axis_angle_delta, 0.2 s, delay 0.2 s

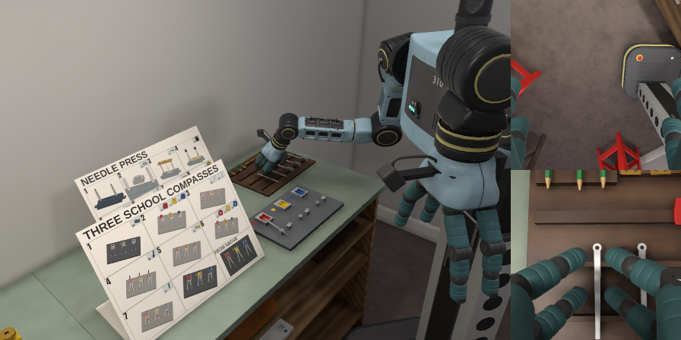R 406 -494 56, 32 -38 -87, -76 -65 0, 13, tips 19 -15 131, 19 15 131, -19 15 131, -19 -15 131. L 352 448 468, 0 0 -100, 0 -100 0, 112, tips 19 66 131, 19 -66 131, -19 -66 131, -19 66 131. Base. Camera 622 794 814, -12 -85 -51, -98 17 -5

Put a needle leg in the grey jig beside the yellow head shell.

right position: -0.1 -0.2 -0.7; rotation: -0.85 -0.28 0.45 0.2; gripper: 1.3; thumb: 0.0 0.1 0.1; index: 0.0 -0.1 0.0; middle: 0.0 0.0 0.0; ring: 0.0 0.0 0.0
left position: 0.0 0.0 0.0; rotation: 0.39 -0.86 0.34 0.1
base: 0.0 0.0 0.0
